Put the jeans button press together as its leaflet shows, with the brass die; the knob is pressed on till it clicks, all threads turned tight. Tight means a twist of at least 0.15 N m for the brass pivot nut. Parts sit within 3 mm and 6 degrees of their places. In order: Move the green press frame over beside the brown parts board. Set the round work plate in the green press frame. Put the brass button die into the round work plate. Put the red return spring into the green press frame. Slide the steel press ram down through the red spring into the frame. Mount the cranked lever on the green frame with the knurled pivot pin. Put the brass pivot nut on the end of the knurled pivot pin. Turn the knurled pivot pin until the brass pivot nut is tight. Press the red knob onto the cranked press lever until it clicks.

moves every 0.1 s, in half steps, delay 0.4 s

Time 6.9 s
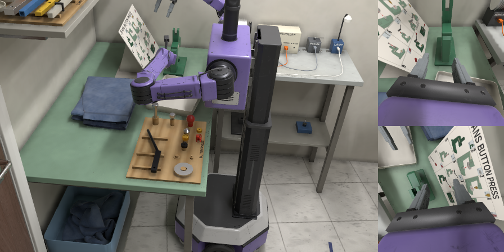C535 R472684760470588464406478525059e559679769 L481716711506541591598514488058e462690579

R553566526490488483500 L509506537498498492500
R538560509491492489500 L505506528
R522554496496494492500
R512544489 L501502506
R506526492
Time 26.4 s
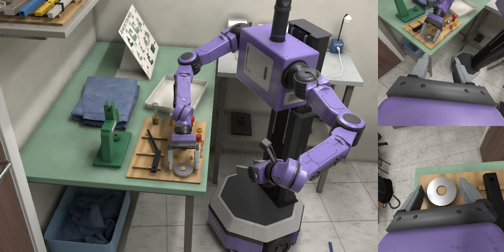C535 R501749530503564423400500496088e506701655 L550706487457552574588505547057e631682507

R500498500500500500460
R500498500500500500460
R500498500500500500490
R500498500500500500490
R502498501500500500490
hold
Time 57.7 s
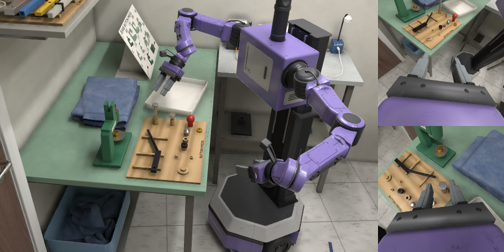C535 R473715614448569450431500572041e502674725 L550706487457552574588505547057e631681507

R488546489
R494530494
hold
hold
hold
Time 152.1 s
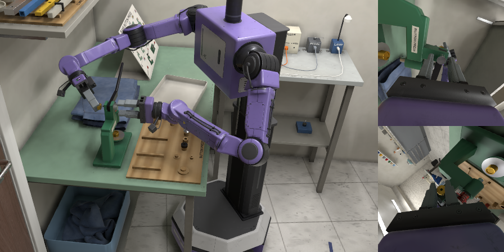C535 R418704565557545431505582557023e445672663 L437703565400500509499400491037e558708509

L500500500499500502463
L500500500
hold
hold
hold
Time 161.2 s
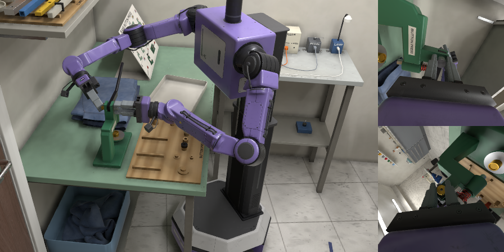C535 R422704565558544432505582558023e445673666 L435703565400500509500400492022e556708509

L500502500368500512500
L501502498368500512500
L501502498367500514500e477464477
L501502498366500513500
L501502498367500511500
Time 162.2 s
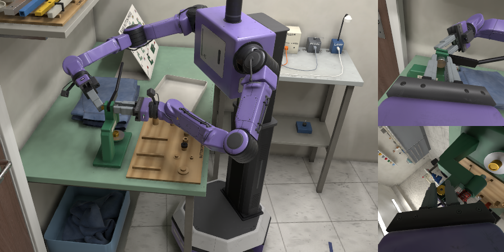C535 R422704565558544432505582557023e445673666 L435703565400500509508518598022e545692498

R502500501 L501502496368500512500
L501502496368500512500
L501500496367498514500
L501500496366498513500e477466494
L501500496366498513500
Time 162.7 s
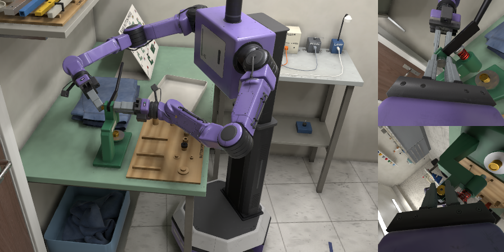C535 R422704565558544431506582557023e445674666 L435703566400500509503593537022e540685495

L501500496367498514500
L501498496368498512500e478464497
L501498496368498512500
L501498496368498512500e478466500
L502498497367498514500
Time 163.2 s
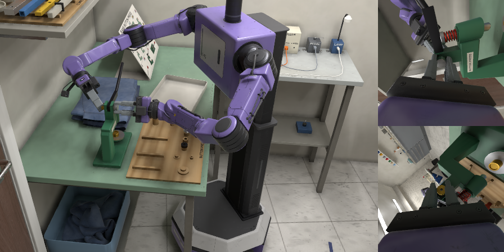C535 R422704565558544431506582557023e445674666 L435703566400500509494581442022e535677494

L501498498367498514500e476464503
L501498498391498511500
L501498498433498506500
hold
R503500499 L501498498494500501500
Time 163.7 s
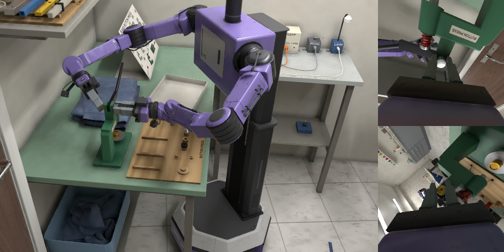C535 R422704565558544431506582557023e445674666 L435703565400500509491494401022e529669494

hold
hold
hold
L501498498547500495512
L501498498590500491500e519530496
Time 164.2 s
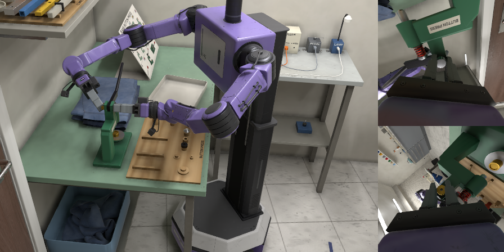C535 R422704565558544431506582557023e445674666 L435703565400500509492456411022e528666495

L502500501624500488500
L502500501632500488500
L502500501633500486500e524538500
L502500501633500486500
L502500501633500486500
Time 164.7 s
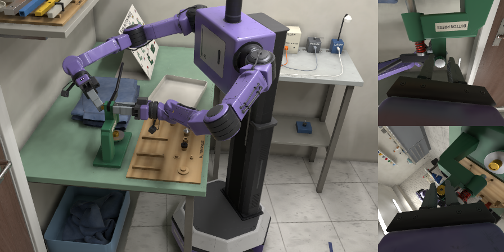C535 R422704565558544432506582557023e445673666 L435703565400500509491496400034e530670494

L502498501632500488500e525538502
L502498501632500488500
L501498498633500489500
L501498498634500487500e525534505
L500500500634500487500
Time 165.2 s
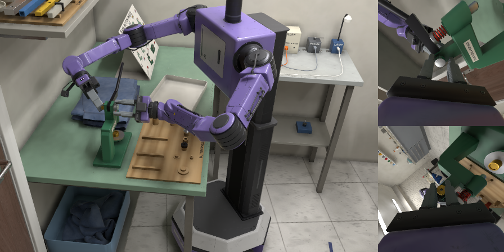C535 R422704565558544432506582557023e445673666 L435703565400501509496582443034e535678494

L502500501633500486500
L502500501632500488500e523534508
L502500501632500488500
L503500499633500486500
L500498500633500486500e526536515
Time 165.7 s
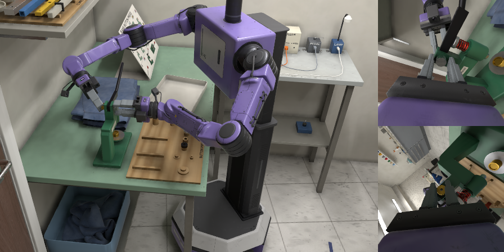C535 R422704565558544432506582557023e445673666 L435703565400500509504592540034e540685496

L501498498633500486500
L502500501633498486500
L502500501632498488500
L502500501633498489500
L501500498633500489500e529542525
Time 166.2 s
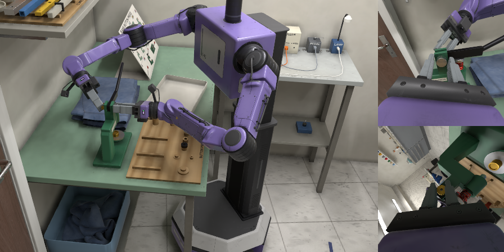C535 R422704565558544432506582557023e445673666 L435703565400501509509515598034e546693498

L501500498634500487500
L501500498633500486500
L502498501633500486500e530542535
L502498501624500488500
L502498501588500492500
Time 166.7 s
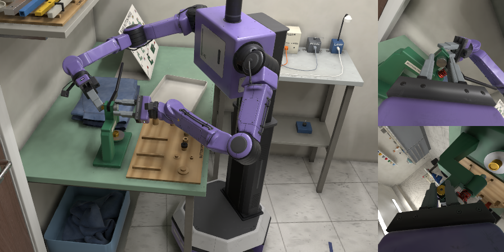C535 R422704565558544432506582557023e445673666 L435703565400500509506424565034e551701503

L501500498
L501500498513500499500
hold
hold
L502500501500500500481
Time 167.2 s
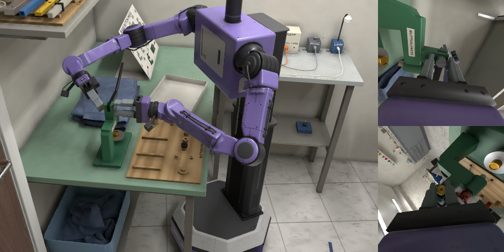C535 R422704565558544432506582557023e445673666 L435703565400500509499400493034e556708509

hold
hold
hold
L500500500493500500500
L500500500456500504500
L500500500412500508504
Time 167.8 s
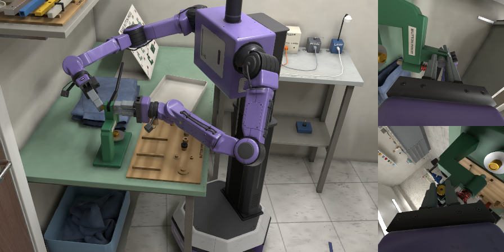C535 R422704565558544432505582558023e445673666 L435703565400500509499400492022e556708509

L500500500380500513500
L500500500370500514500
L500500500367500514500e473462472
L500502500368500512500
L500502500367500511500
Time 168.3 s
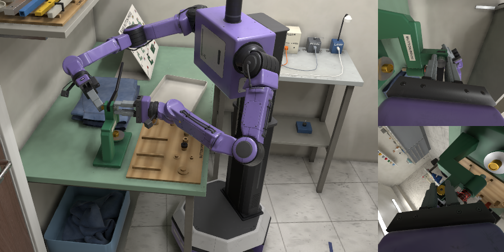C535 R422704565558544432506582558023e445673666 L435703565400500509503406533022e553704505

R503498499 L501502498367500511500
L501502498367500511500e476466482
L499502497367500514500
L499504497367500514500
L501502496367500514500
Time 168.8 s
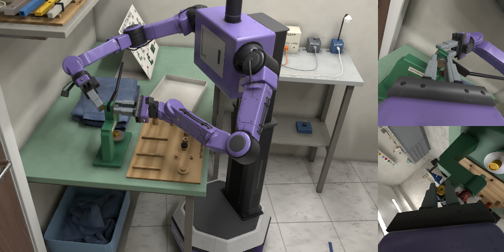C535 R422704565558544432506582557023e445673666 L435702565400500509508477597022e547695499

L501502496367498511500e479466488
L501502496367498511500
L501502496368498512500
L501502496367500514500
L501502496367500514500e478468493
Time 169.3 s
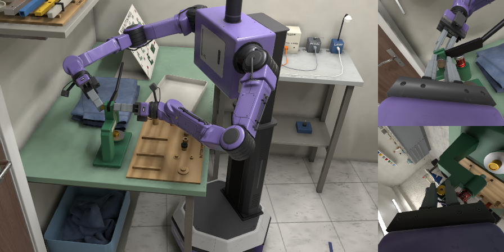C535 R422704565558544431506582557023e445674666 L435703566400499509506570571022e542688496

L501500496366498513500
R504498501 L501500496368498512500
L501500496368498512500e478466497
L501498496368498512500
L501498496366498513500
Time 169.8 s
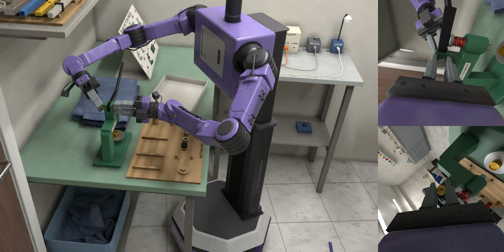C535 R422704565558544431506582557023e445674666 L435703566400499509497598478022e537681495

L501498496366498513500e478466500
L502498497367498514500
L502498497367498514500
L501498498376498512500
L501498498412498508500
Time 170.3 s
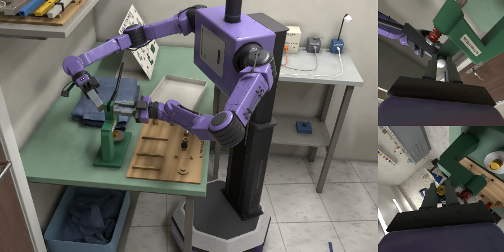C535 R422704565558544431506582557023e445674666 L435703565400500510491533406022e532673494

L501498498454498503500
hold
L501498498497500501500
hold
hold
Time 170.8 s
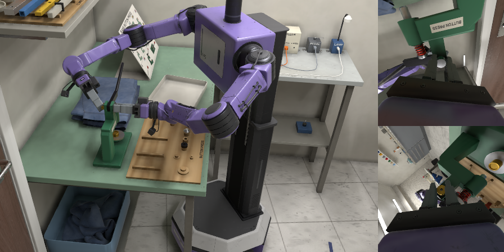C535 R422704565558544431506582557023e445674666 L435703565400500509492457410022e527666495

L501498498547498495512e514524497
L503498499590498491500
L503498499624500488500
L503498502632500488500
L502500501634500487500e526538498
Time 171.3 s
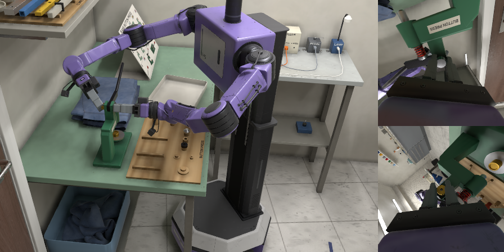C535 R422704565558544431506582557023e445674666 L435703565400500509492460409028e528666495

L502500501633500486500
L500500500632500488500
L502498501632500488500e525538502
L502498501633500489500
L503500499634500487500
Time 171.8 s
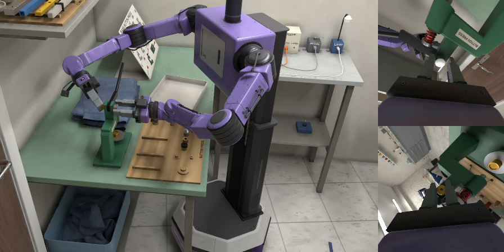C535 R422704565558544432506582557023e445673666 L435703565400500508493554416034e533675494

L503498499633500486500
L503500499633500486500e524534507
L502498501632500488500
L502500501633500489500
L502498501633500489500e524536511
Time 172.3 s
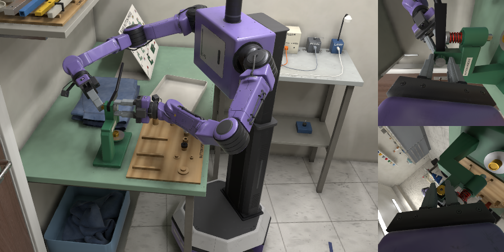C535 R422704565558544432506582557023e445673666 L435703565400500509501600500034e538682495

L502500501633500486500
L502498501633500486500
L500498500633500486500e526536515
L502498501632500488500
L503500499632498488500
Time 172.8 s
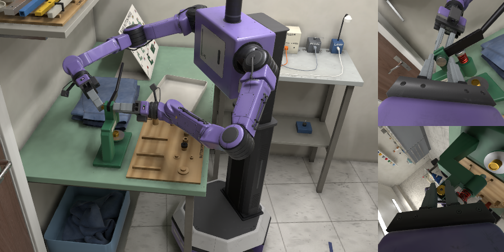C535 R422704565558544432506582557023e445673666 L435703565400500509508553585034e543690497

L503500499633498486500
L503500499633500486500e528538523
L502498501633500486500
L502498501633500486500
L502498501633498486500
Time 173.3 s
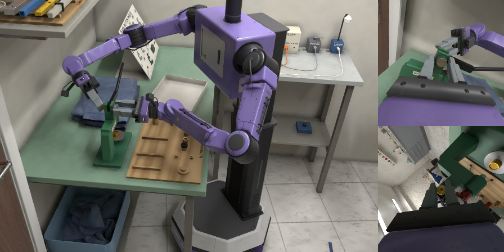C535 R422704565558544432506582557023e445673666 L435703565400500509508456590034e549697500

L501500498626498489500
L503500499588498492500
L501500498546500497500
L502498501
hold
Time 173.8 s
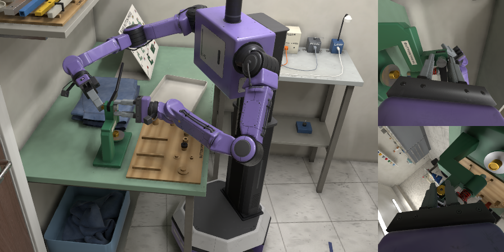C535 R422704565558544432506582557023e445673666 L435703565400501509501401512034e554705507

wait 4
L502498501
hold
hold
L502498501500500500481
hold
L503500499
hold
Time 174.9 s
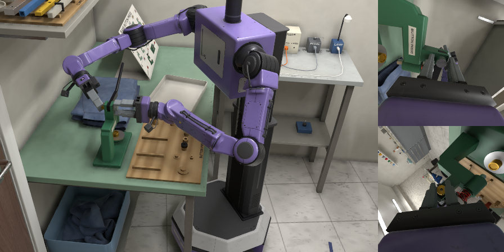C535 R422704565558544432506582557023e445673666 L435703565400500509499400492034e556707508

L503500499476500503500
L502500501433500506504
L502500501394500510500e477470473
L502500501373500513500
L503500499367500514500
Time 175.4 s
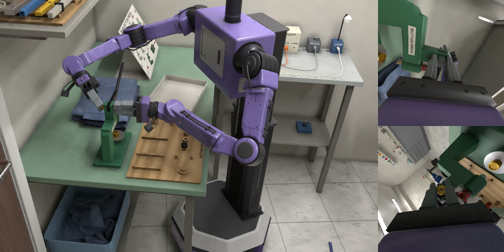C535 R422704565558544432506582557023e445673666 L435703565400500509500400494022e556707508

L503500499367500514500
L503502499368500512500
L503502499368500512500e476464479
L503502499367500511500
L503502499366500513500
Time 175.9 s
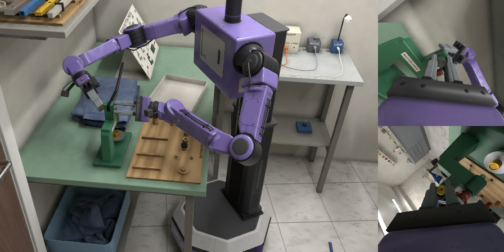C535 R422704565558544432506582557023e445674666 L435703565400499509507433574022e550699502

L503502499366500513500e477466484
L502502497367500514500
L502502497368500512500
L502500497368498512500e478468490
L502500497368498512500
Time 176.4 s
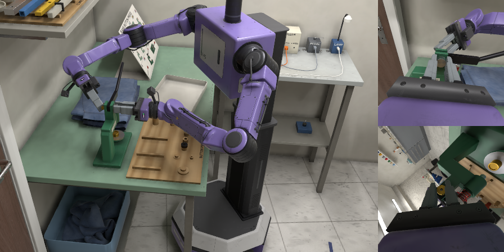C535 R422704565558544432506582557023e445674666 L435703566400500509509528596022e544691498

L502500497367498514500
L502500497367500514500e478466493
L502500497366500513500
L502500497366498513500
L502500497367498514500e479466495
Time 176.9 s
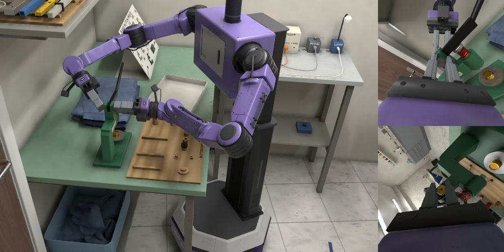C535 R422704565558544431506582557023e445674666 L435703566400500509502596528022e539684495

L502498497368498512500
L502498497368498512500e479468498
L504498498368498512500
L504498498367498514500
L504498498367498514500e476464503
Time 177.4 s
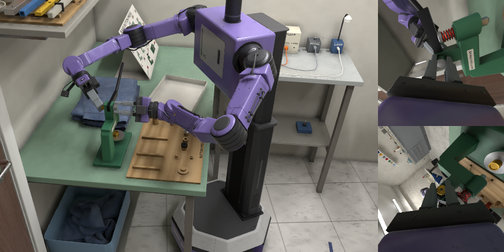C535 R422704565558544431506582557023e445674666 L435703566400499509493575434022e534677494

L504498498366498513500
L504498498391498511500
L503498499433498506500
hold
hold
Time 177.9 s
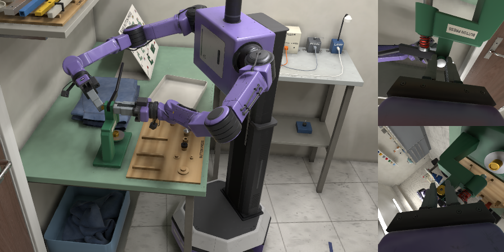C535 R422704565558544431506582557023e445674666 L435703565400500509491484402022e529669494

L503498499500500500500
hold
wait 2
R504502501 L503498499547500495512e511518498
L503498499590500491500
R504504501 L504498501624500488500e528542495
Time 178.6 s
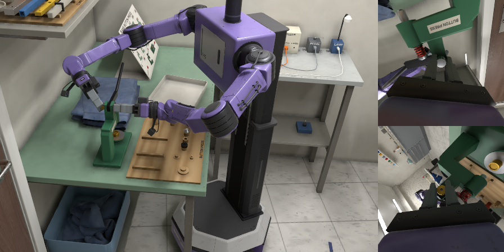C535 R422704565558544431506582557023e445674666 L435703565400500509492455411022e527666495

L502498501633500486500
L502498501633500486500
L502500501633500486500e524538500
L502500501633500486500
L502500501634500487500
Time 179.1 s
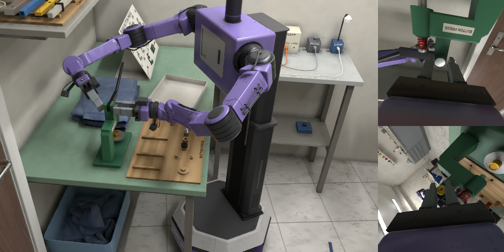C535 R422704565558544431506582557023e445674666 L435703565400500509491516402034e531671494

L502498501633500489500e525536502
L502498501632500488500
L502498501632500488500
L500498500633500486500e524536507
L502500501634500487500
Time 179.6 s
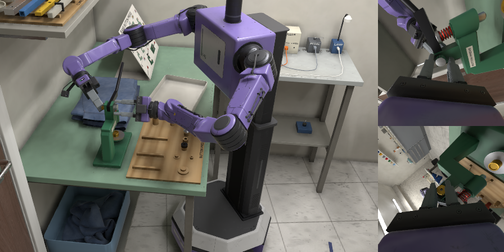C535 R422704565558544431506582557023e445674666 L435703565400500509497592461034e536679494

L503500499633500486500
L503500499632500488500
L500498500632500488500e525534512
L500500500633498486500
L502500501633498486500
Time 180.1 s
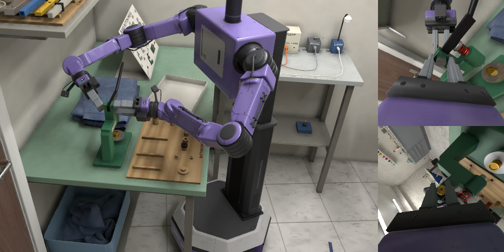C535 R422704565558544431506582557023e445674666 L435703565400500509505582557034e541687496

L502500501633500486500
L502498501633500489500e527540518
L500498500633500489500
L503500499633498486500
L501500498633500486500e530538527
